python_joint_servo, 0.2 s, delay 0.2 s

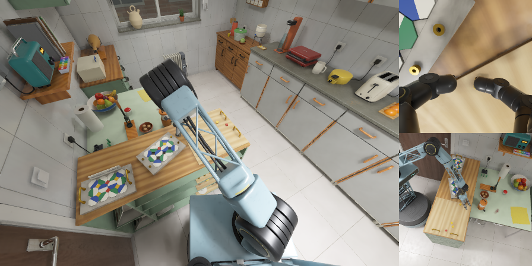R joints -43 54 -25 94 33 39 12, 703 316 53, 0 0 -100, 98 -17 0, 23, tips 0 -24 158, 30 122 159, 0 22 161, -30 125 157. Torso joints 624. Base. Camera 15 201 908, 62 -3 -79, -4 -100 0
arm.servo_j([-0.756, 0.946, -0.432, 1.636, 0.571, 0.688, 0.206])
arm.gripper.move(0.023)
arm.move_thumb(0.000, -0.024, 0.158)
arm.move_index(0.030, 0.122, 0.159)
arm.move_middle(0.000, 0.022, 0.161)
arm.move_ring(-0.030, 0.125, 0.157)
torso.move(0.624)
base.move(0.000, 0.000, 0.000)

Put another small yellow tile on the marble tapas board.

arm.servo_j([-0.698, 0.981, -0.428, 1.607, 0.584, 0.682, 0.202])
arm.move_index(0.030, 0.126, 0.155)
arm.move_middle(0.000, 0.022, 0.160)
